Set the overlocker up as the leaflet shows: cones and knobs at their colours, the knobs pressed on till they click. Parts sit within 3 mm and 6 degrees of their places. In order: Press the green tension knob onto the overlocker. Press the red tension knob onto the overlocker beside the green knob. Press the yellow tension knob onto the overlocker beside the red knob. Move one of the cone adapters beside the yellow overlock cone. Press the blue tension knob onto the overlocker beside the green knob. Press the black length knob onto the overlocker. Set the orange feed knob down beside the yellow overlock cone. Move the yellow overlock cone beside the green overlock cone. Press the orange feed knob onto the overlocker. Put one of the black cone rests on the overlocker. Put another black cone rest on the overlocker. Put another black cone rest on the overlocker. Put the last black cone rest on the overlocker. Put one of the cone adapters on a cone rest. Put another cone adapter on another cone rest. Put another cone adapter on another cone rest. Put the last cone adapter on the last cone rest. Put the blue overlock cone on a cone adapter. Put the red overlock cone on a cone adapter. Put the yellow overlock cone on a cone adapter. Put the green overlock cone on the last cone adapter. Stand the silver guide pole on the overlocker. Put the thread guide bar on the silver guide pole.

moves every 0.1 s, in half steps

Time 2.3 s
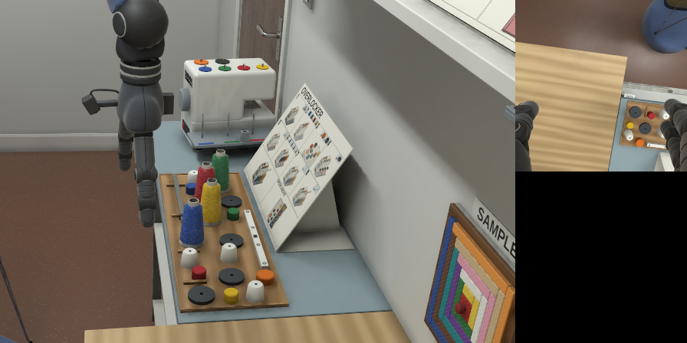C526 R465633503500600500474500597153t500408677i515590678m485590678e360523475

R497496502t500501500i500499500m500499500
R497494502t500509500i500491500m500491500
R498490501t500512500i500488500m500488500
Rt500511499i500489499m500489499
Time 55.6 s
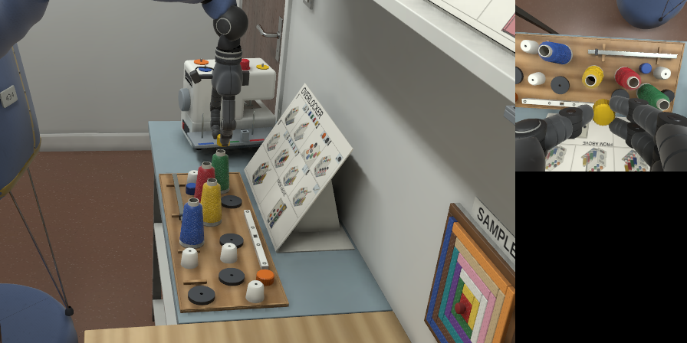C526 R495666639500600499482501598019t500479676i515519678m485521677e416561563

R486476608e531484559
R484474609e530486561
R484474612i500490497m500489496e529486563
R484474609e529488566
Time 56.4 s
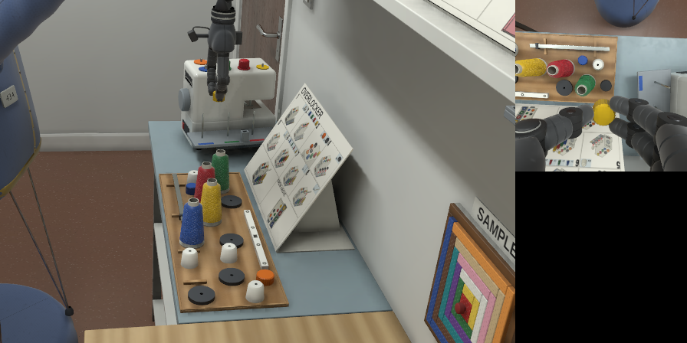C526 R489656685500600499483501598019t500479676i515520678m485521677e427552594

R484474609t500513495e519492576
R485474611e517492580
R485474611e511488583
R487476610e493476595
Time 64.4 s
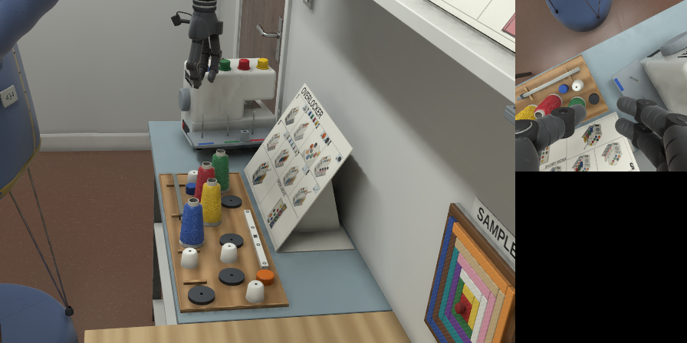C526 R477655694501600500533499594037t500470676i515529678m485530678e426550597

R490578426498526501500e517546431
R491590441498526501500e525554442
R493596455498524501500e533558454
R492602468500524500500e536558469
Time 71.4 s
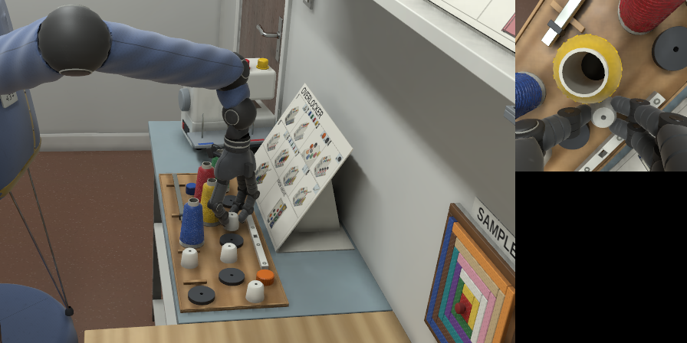C526 R503713621500600500567500574021t500478675i515521678m485521677e430590550

R498506501
R498506501
R500506503
R498496501t500510497i500491497m500493498
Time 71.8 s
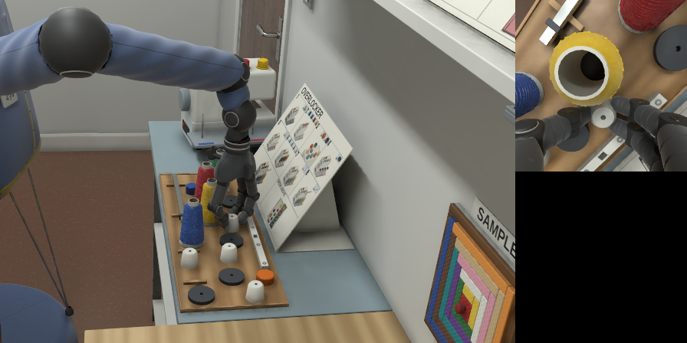C526 R503714621500600500567500574021t500478676i515521678m485521677e430590550

hold
hold
hold
hold
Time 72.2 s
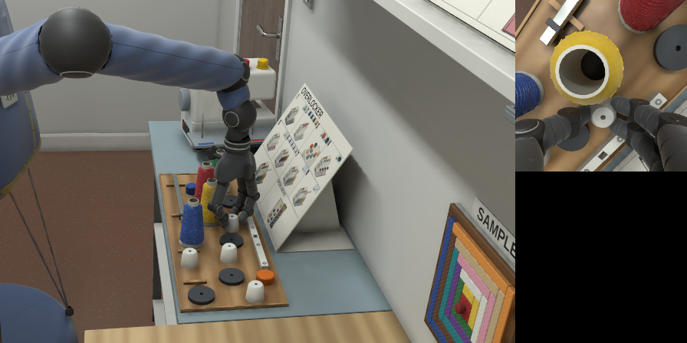C526 R503714621500600500567500574021t500477676i515521678m485521677e430590550

hold
Rt500506498i500495498m500496499
Rt500501500i500499500m500499500
Rt500499500i500501500m500501500
Rt500498500i500502500m500503500
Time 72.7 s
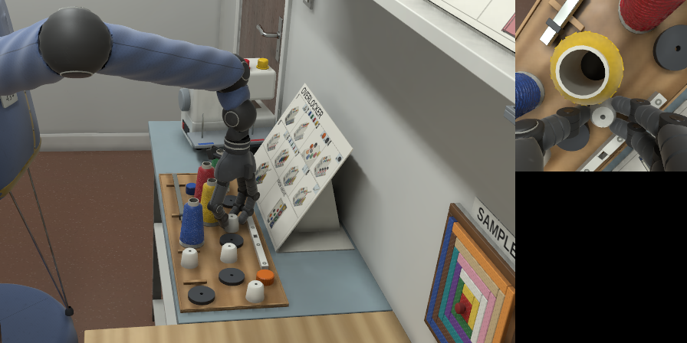C526 R503714621500600500567500574023t500476676i515522678m485521678e430590550

Rt500497500i500504500m500504500
Rt500495500i500506500m500505500
Rt500495500m500505500
Rt500497500
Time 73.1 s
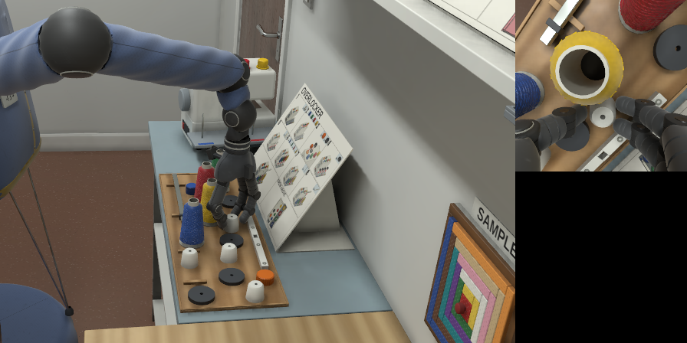C526 R503714621500600500567500574035t500471676i515528678m485527678e430590550

hold
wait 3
R498490504
R498476504
R498456504500498500500
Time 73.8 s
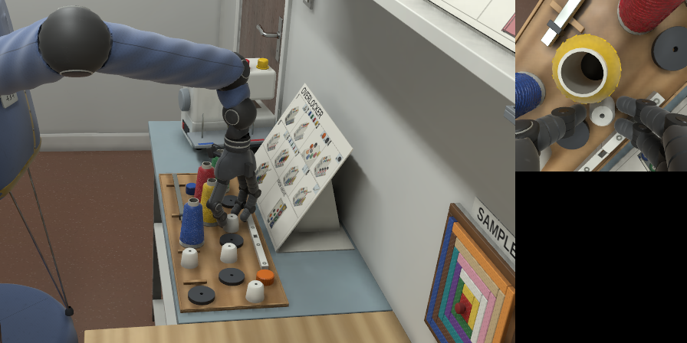C526 R503712621500600500567500574036t500470676i515528678m485528678e429590550

R495434507500494500500
R490418513500490500500e478460507
R483408526500488500500e477452513
R475408540500486500500e481452518
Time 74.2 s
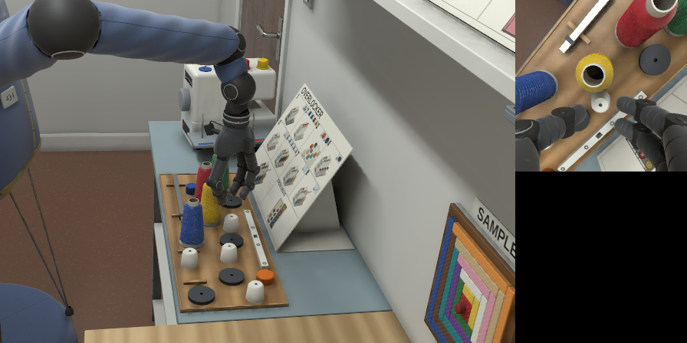C526 R501696623500600500562500578036t500470676i515528678m485528678e424581551

R467416552500486500500e485454522
R460428562498484501500
R454440571498484501500
R449456578501484502500
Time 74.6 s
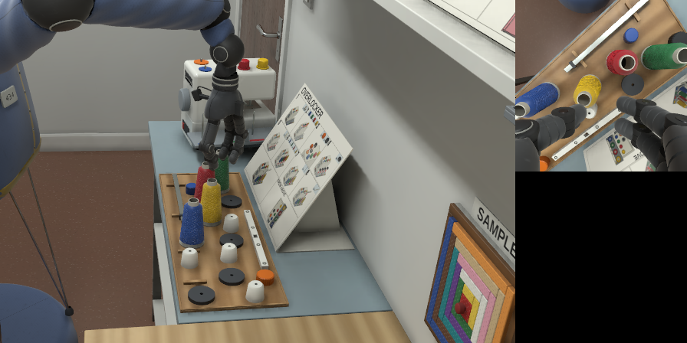C526 R493680636501600500553500585036t500470676i515528678m485529678e422571557

R445472582501486502500e506480531
R446492583501486502500e513484536
R449520581500484500500
R454548571501484502500
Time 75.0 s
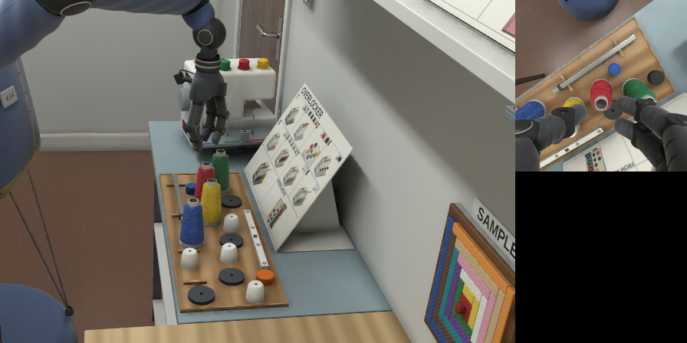C526 R484678651501600500544500590036t500470676i515528678m485529678e424567565

R465574553501486502500
R477588536501486502500e546542513
R485594522501486502500e542544508
R490586513503488500500e537546502
